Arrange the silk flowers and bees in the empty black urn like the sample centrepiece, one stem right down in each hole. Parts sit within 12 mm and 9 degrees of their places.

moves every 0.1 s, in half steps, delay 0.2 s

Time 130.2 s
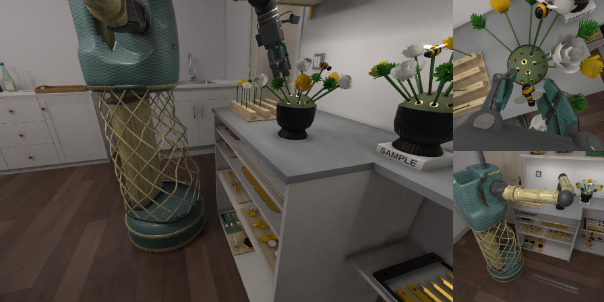C524 R547509434539591511468525409053e418446374

R489478498
R479454497
R472446505
R472452516498500503500
R474468541498502508500e508490502
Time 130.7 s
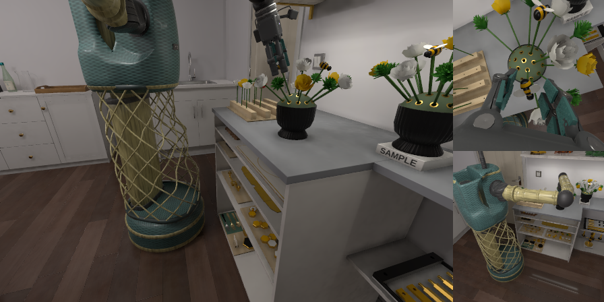C524 R544503434539591511468525409053e414445374

R477486568498504511500e531492506
R478504586497504512500
R482516596496504514509
R483524601495504516500
R487526603498504515500
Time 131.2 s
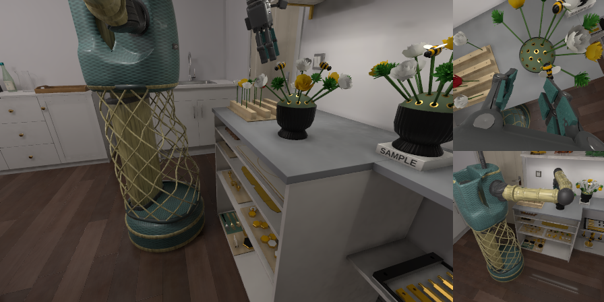C524 R538497447533594509464521409053e419442375

R487528603498504515500
R485528602498504515500e591490539
R485528602496504514500e590492540
R486528600496504514500e591494546
R486528600496504514500e593496551
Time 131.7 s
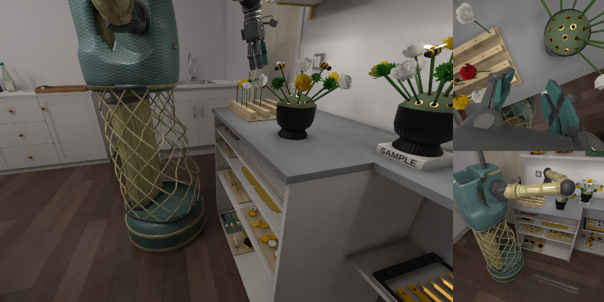C524 R533506478519598505457513411062e447437386

R485528602498504515500
R485526602498504515500
R486526596496504514500
R487522583497504512500e573504558
R491516559498502508500e551508543
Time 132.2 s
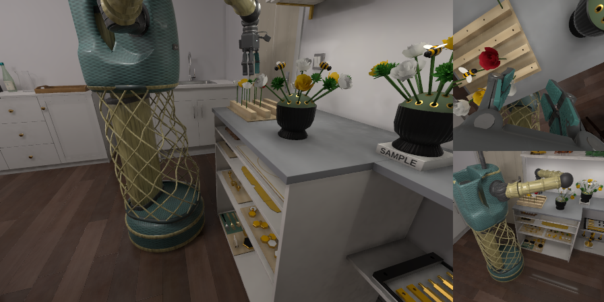C524 R529513505505600501452503412062e473435403

R495508529
R498502508
hold
hold
R501500503
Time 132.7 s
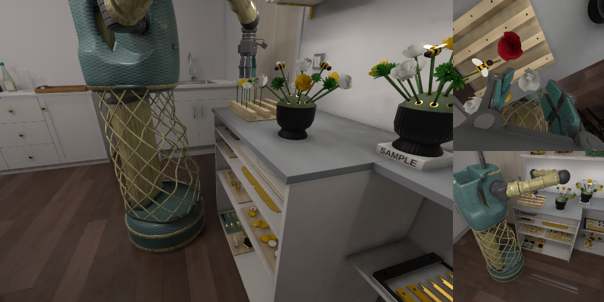C524 R528516516500600499451499413062e480436409

R500500500
hold
R499500497
hold
hold
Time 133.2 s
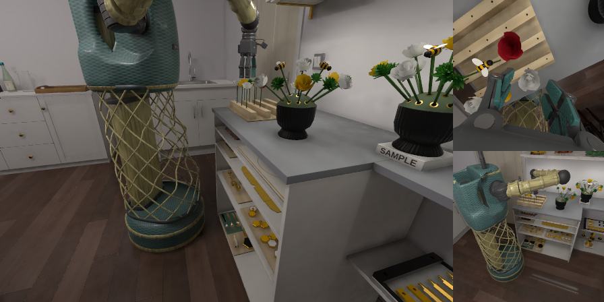C524 R528517516500600499451500413062e480436409

hold
R499518502
R499540502
R499552502
R500552500
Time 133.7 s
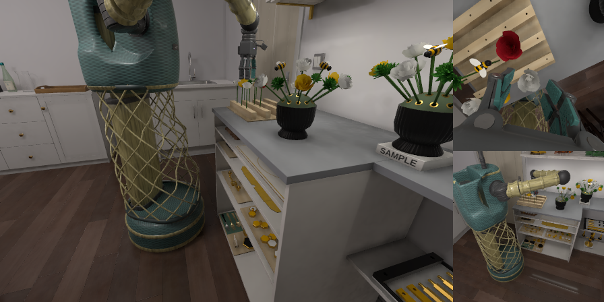C524 R528519516500600499451500413062e480437409

R500546500
R500536500500502500470e502526497
R499522502
R500510500500500500500
hold
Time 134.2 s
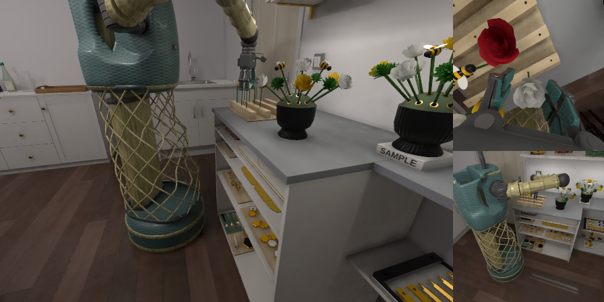C524 R528532516500600499450499413047e482444409

hold
hold
hold
hold
hold
